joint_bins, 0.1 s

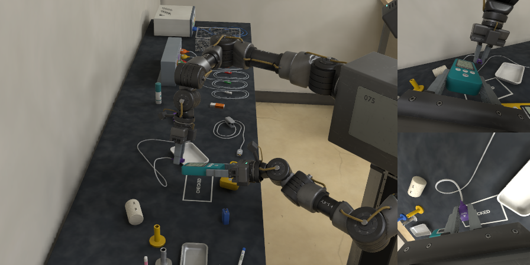R joints 88 78 -89 105 -71 -2 -4, 483 -509 100, 29 13 -95, -81 -49 -31, 19. L joints 52 -16 -91 81 13 -38 -150, 462 -357 134, 52 -84 -19, -83 -44 -34, 65. Torso joints 742. Camera 1349 556 1075, -56 -63 -53, -75 66 2

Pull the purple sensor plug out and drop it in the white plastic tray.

125 139 127 141 129 117 126 1 128 128 128 128 128 128 128 127 128
